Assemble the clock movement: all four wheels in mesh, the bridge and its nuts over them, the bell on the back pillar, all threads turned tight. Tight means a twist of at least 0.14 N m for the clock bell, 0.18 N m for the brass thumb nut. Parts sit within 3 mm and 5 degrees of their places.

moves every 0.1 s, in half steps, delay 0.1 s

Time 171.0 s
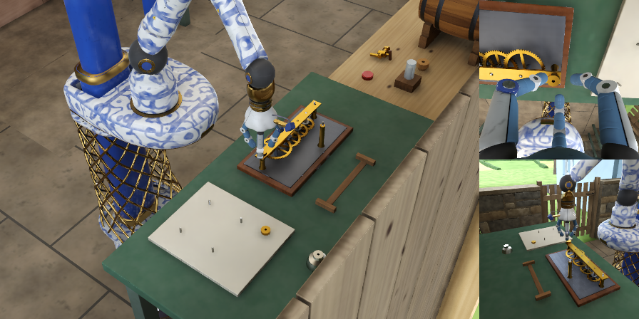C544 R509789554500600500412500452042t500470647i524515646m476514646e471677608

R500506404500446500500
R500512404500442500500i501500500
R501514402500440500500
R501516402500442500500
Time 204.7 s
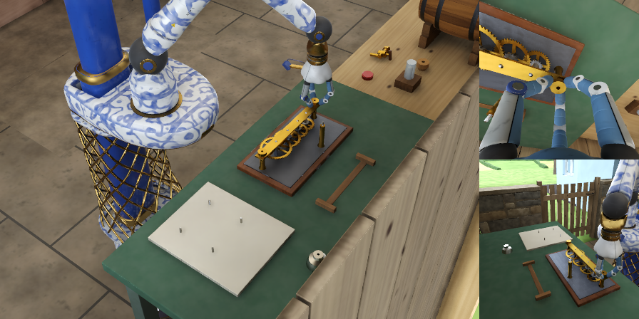C544 R551797613500600500587500550019t500481647i514509646m486510646e484687618

R496500498502610501500
R496500498502610501500
R496500500500608500500m517482487e502506536
R496500500499608502500
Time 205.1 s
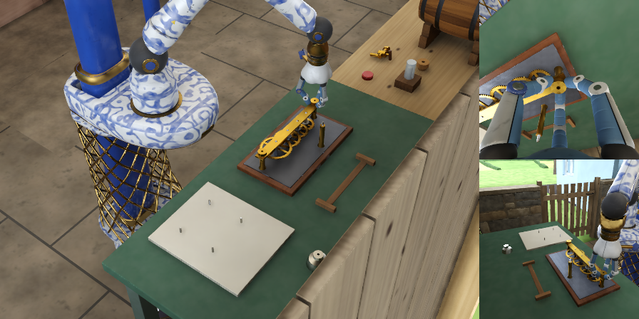C544 R551797613500600500595500470019t500481647i514510646m486510646e485688625

R497500501499608502500
R497500503500608500500i483485488
R497500503500608500500
R497500503500606500500
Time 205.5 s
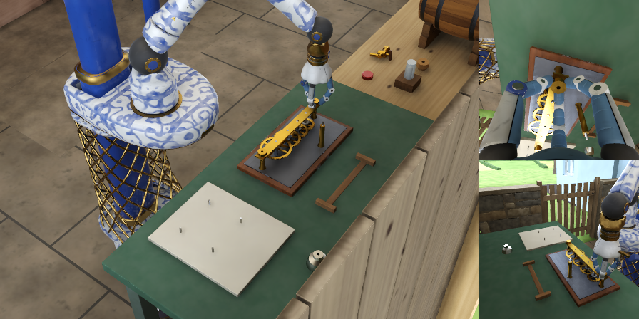C544 R551797613500600500543500410019t500481647i513511646m485508646e485690631

R497500503500608500500
R498500504500610500500i485484489e501514538
R498500504500608500500
R498500504500608500500
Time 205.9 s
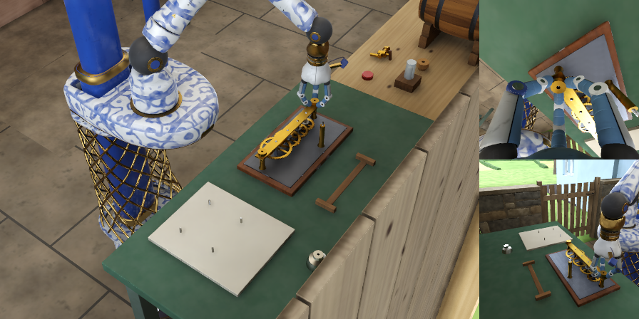C544 R551797613500600500473500404019t500481647i514510646m485508646e485692636

R498498504500608500500
R500498504499608502500
R501500503499610502500e503526538
R501500503500610500500i485483488m518485487
